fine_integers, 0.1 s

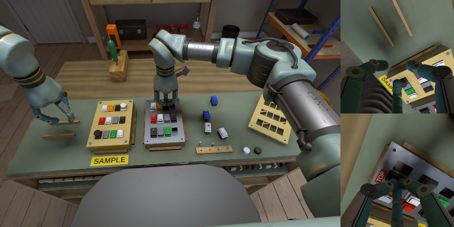R 536 -17 87, 0 0 -100, -100 0 0, 0, tips 0 -6 146, 5 4 147, -6 4 146. L 444 325 149, 0 0 -100, 100 -1 0, 37, tips 0 27 146, 23 -14 147, -23 -14 147. Base. Head -4 52. Camera 96 -4 578, 61 -4 -79, -7 -100 0
53619,-1709,8656,-22229,22165,18,0,0,-617,14643,523,397,14654,-645,371,14648,44411,32466,14888,22257,22091,3,3739,0,2652,14624,2318,-1362,14657,-2302,-1350,14652,0,0,0,-671,9094

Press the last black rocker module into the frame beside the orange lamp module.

53752,-1713,9100,-22277,22162,43,0,0,-45,14308,-428,-204,14105,205,-130,14098,44607,32493,14792,22269,22100,-30,3706,0,2629,14640,2247,-1313,14647,-2295,-1322,14644,-1,15,0,-671,9094
